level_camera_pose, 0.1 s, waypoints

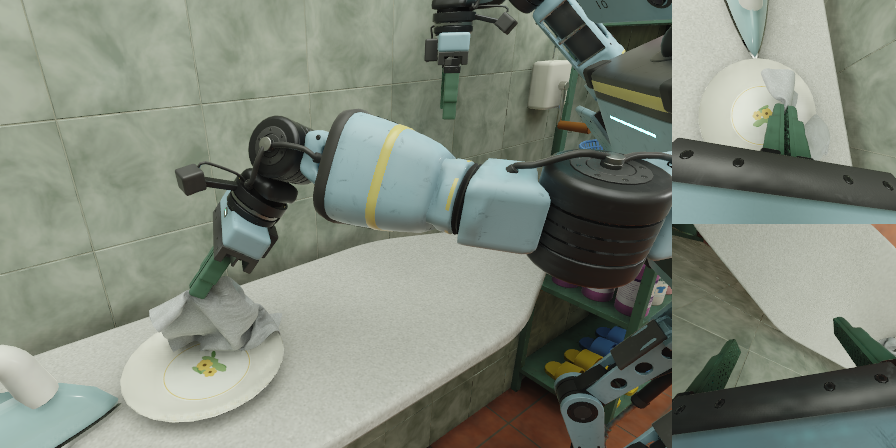R 196 115 782, 0 100 0, -19 0 -98, 110. L -182 282 467, -60 80 -6, -25 -12 96, 3. Camera 1287, -1 40 92, 100 3 0
R549529445500600500481500402110 L455570367440580494475488596003

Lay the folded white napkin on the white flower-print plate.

L457583354444582514476468592005
